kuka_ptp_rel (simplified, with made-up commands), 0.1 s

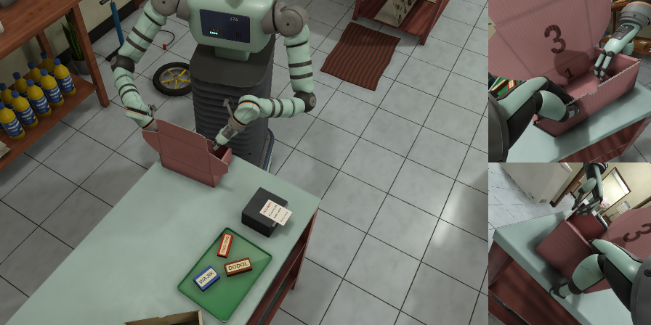R joints 39 36 -31 93 96 -77 -19, 491 -110 818, 3 10 -99, 26 96 11, 66, tips 13 1 105, 19 82 105, 4 78 105. L joints 29 24 -26 114 61 -89 66, 462 53 862, -11 -41 -91, -97 26 0, 0, tips 15 -34 104, 18 -43 105, 6 -43 104. Torso joints 237. Base. Camera 1463 382 2180, -58 -13 -80, -23 97 2

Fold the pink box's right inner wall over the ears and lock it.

R: GRIP(80.6)
R: SET_thumb({thumb_x 0.0, thumb_y -5.2, thumb_z -2.9})
R: SET_index({index_x -0.5, index_y 5.6, index_z -3.0})
R: SET_middle({middle_x 0.2, middle_y 5.3, middle_z -2.7})
